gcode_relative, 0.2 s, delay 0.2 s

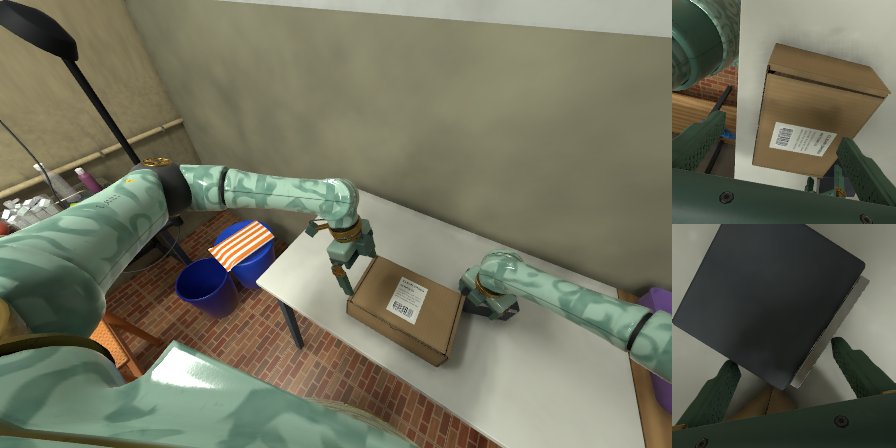R 511 -250 62, 19 -17 -97, -64 -77 1, 90. L 408 72 203, -8 -33 -94, 98 -21 -1, 110. Base. Camera 101 26 702, 64 23 -74, 33 -94 0

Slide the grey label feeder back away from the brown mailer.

T1 G91 G1 X12.8 Y-10.9 Z-0.6 A-0.9 B-1.1 C0.7 S90.1
M100 (base) -0.3 0.1 0.0
